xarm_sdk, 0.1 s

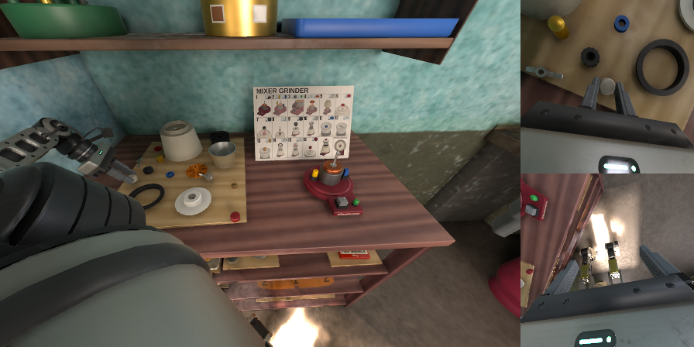R 377 -145 257, 0 0 -100, 0 -100 0, 110. L 135 680 34, 42 -25 -87, -51 -86 0, 28. Head 42 42. Camera 103 56 435, 56 50 -66, 66 -75 0
right.set_servo_cartesian([376.7, -145.1, 256.9, -179.9, 0.0, -0.1])
right.set_gripper_position(850)
left.set_servo_cartesian([135.0, 679.6, 33.7, -179.8, -29.4, -30.6])
left.set_gripper_position(216)
head.move(41.5, 41.5)

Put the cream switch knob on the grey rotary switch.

right.set_servo_cartesian([376.7, -145.3, 256.9, -179.9, 0.0, -0.2])
left.set_servo_cartesian([145.3, 662.4, 51.6, -179.8, -29.4, -31.0])
left.set_gripper_position(0)
head.move(41.4, 41.6)
